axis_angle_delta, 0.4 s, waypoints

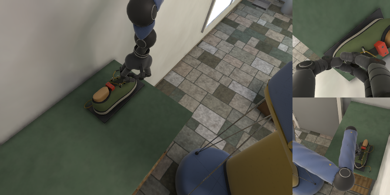R 628 -315 121, 17 -8 -98, 97 19 15, 0, tips 0 -8 158, 15 6 159, -15 6 160. Base. Camera 585 218 792, -2 -54 -84, -100 -4 5

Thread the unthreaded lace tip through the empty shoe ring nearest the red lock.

position: -2.4 -2.4 2.7; rotation: 0.05 0.99 0.13 10.1; thumb: 0.0 0.3 -0.2; index: 0.0 -0.2 -0.1; middle: 0.0 -0.2 -0.1
base: 0.0 0.0 0.0
